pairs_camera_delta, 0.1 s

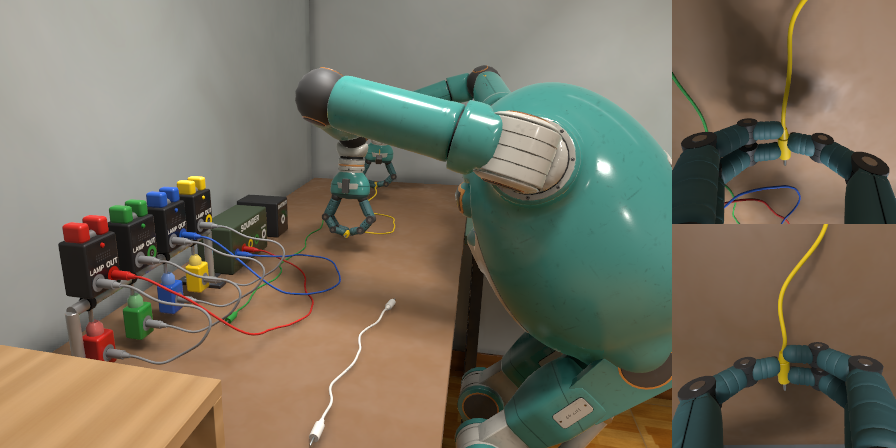R 125 -117 1681, -6 90 43, -100 -7 -1, 3, tips 0 -12 129, 12 7 130, -12 10 130. L 27 27 1217, -5 99 16, 95 9 -31, 3, tips 0 11 129, 12 -9 129, -12 -9 131. Base. Camera 414, 0 -96 -29

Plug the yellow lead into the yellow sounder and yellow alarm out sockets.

R: position x=-22 y=+13 z=-50 rotation rx=-0.6 ry=-7.6 rz=-0.8 grip=-3 thumb thumb_x=+0 thumb_y=+14 thumb_z=-9 index index_x=+0 index_y=-12 index_z=-7 middle middle_x=+0 middle_y=-13 middle_z=-7 | L: position x=-15 y=-6 z=-24 rotation rx=+0.0 ry=+5.9 rz=+1.8 grip=-3 thumb thumb_x=+0 thumb_y=-14 thumb_z=-10 index index_x=+0 index_y=+11 index_z=-7 middle middle_x=+0 middle_y=+15 middle_z=-9 | base forward=+0 left=+0 turn_left=+0.0
